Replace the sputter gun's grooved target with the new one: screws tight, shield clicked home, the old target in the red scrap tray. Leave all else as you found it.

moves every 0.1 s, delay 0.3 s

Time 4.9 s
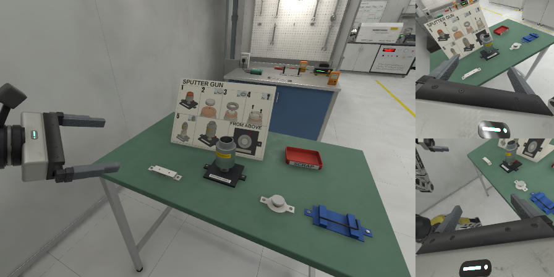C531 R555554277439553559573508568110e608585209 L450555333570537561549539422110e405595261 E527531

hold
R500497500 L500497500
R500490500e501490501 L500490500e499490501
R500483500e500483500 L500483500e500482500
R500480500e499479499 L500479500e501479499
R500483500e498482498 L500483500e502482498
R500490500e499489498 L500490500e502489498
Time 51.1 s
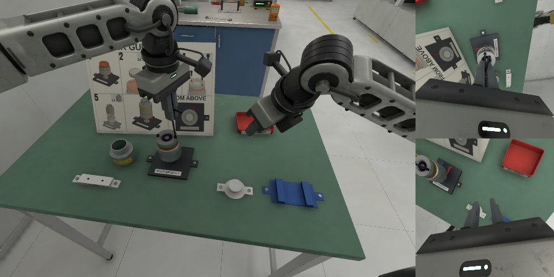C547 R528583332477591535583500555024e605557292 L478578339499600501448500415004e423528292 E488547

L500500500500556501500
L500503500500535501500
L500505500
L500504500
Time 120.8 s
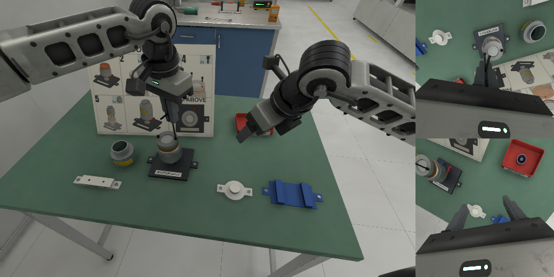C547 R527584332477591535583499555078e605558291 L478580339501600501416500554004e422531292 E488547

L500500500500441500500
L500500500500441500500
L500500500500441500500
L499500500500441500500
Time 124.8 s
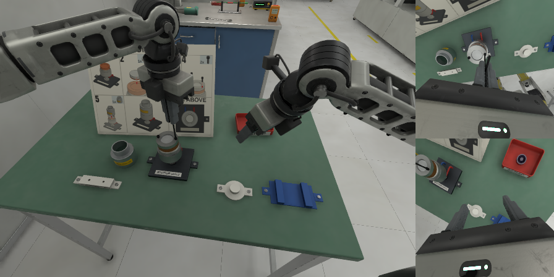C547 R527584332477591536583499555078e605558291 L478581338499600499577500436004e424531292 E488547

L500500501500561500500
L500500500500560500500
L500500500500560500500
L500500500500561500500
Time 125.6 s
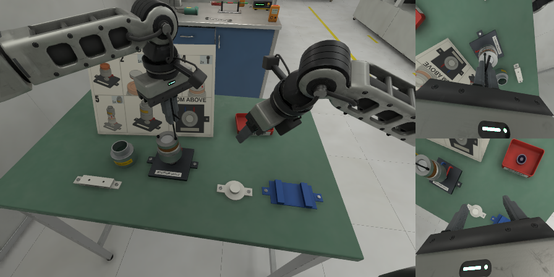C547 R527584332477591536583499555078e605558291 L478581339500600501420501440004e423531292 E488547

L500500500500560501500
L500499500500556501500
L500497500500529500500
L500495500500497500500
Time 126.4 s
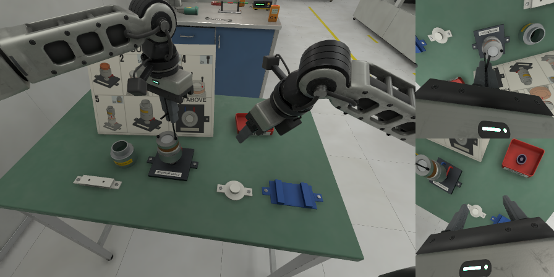C547 R528584332477591536583499555078e605558291 L478580339501600501413500549004e422530292 E488547

L500500500500441500500
L499500500500441500500
L499500500500441500500
L500500500500441500500
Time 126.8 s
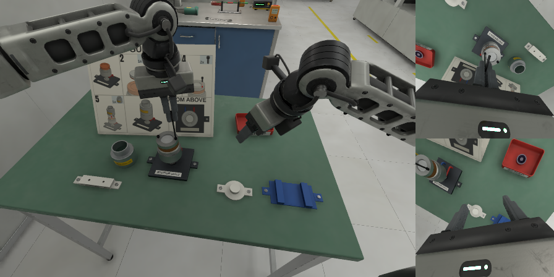C547 R527584332477591536583499555078e605558291 L478580339500600501405500468004e423530292 E488547

L500500500500441500500
L500500500500441500500
L500500499501440500500
L500500499501440500500
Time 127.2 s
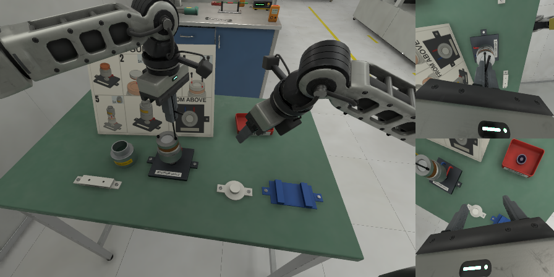C547 R527584332477591536583499555078e605558291 L478580339499600500464500407004e423530292 E488547

L500500500500441500500
L500500500500441499500
L501500500500441500500
L500500500500441500500
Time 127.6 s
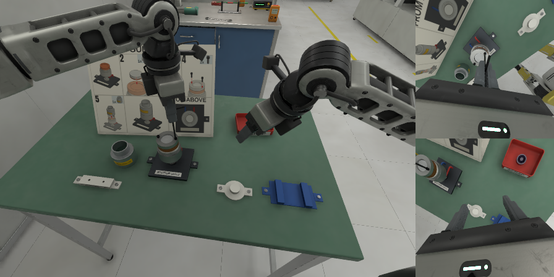C547 R527584332477591536583499555078e605558291 L478580339499600500549500413004e424530292 E488547

L501500500500441500500
L500500500500440500500
L500500500500440500500
L500500500500441500500
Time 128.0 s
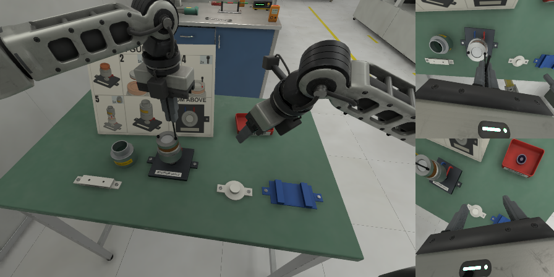C547 R527584332477591536583499555078e605558291 L478580339500600499598500482004e424530292 E488547

L500500500500441500500
L500500500500441500500
L500500500500441500500
L500500500500445500500e498504499
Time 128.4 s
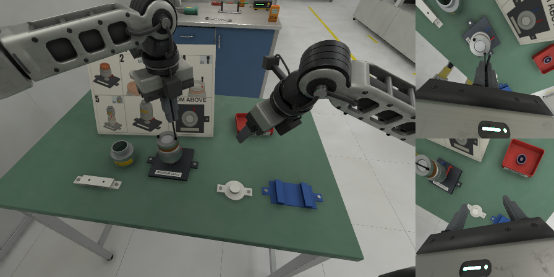C547 R527584332477591536583499555078e605558291 L478580339501600499583500556004e423530292 E488547

L500503500500465500500
L500505500500487500500
L500504500
hold
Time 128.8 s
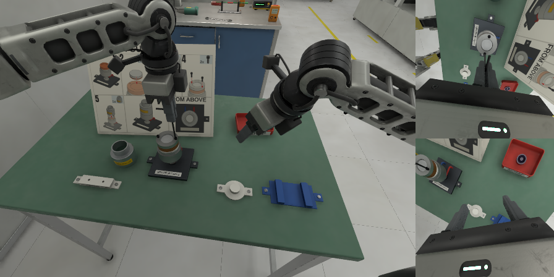C547 R528584332477591535583499555078e605558291 L478580339501600500506500600004e423530292 E488547

hold
hold
L500500500500524500500
L500500500500549501500
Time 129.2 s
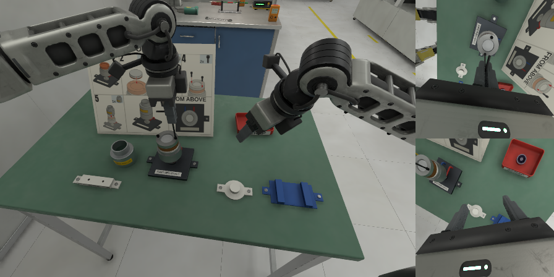C547 R527584332477591536583499555078e605558291 L478581339501600500501500600004e423531292 E488547

L500500500500560501500
L500500500500561500500
L499500500500560500500
L500500500500560500500
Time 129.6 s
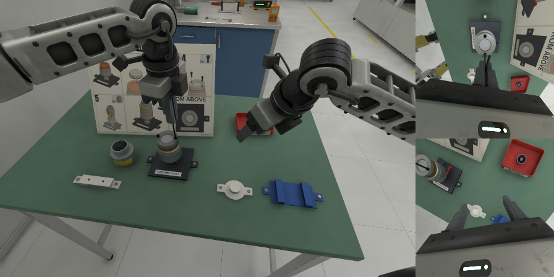C547 R527584332477591536583499555078e605558291 L478581339501600499545500589004e423531292 E488547

L500500500500561500500
L500500500500561500500
L500500500500560500500
L500500500500560500500
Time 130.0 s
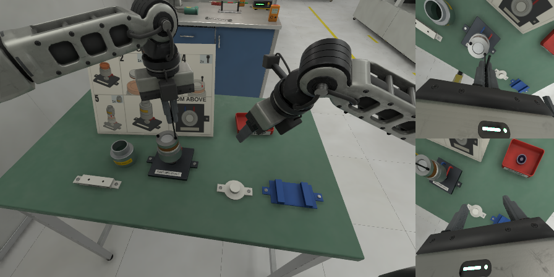C547 R527584332477591536583499555078e605558291 L478581338500600498598500520004e423531292 E488547

L500500500500561500500
L500500500500561499500
L500500500500561499500
L500500501500561500500
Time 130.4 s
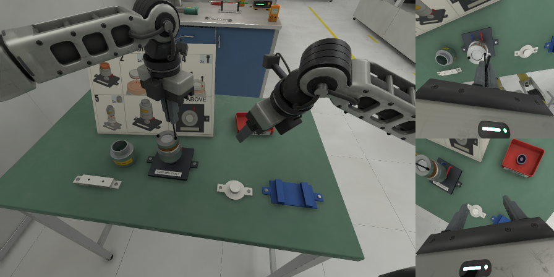C547 R527584332477591536583499555078e605558291 L478581338499600499577501436004e424531292 E488547

L500500500500561500500
L500500500500560500500
L500500500500560500500
L501500500499561500500
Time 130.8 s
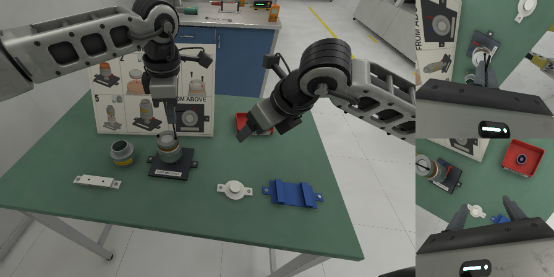C547 R527584332477591536583499555078e605558291 L478581339499600500497500400004e423530292 E488547

L501500500499561500500
L500500500500561500500
L500500500500561500500
L500500500500560500500
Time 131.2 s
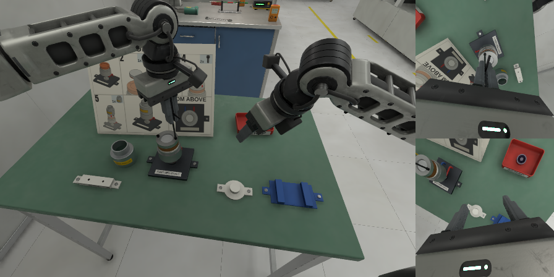C547 R527584332477591536583499555078e605558291 L478581339500600501420500440004e423530292 E488547

L500500500500560501500
L500499500500555501500
L500497500
L500495500500498500500
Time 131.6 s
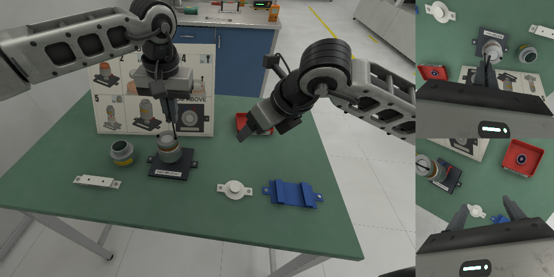C547 R527584332477591536583499555078e605558291 L478581339501600501401501514004e422531292 E488547

L500494500500469500500
L500497500500450500500
L500500500500442500500
L499501500500441500500
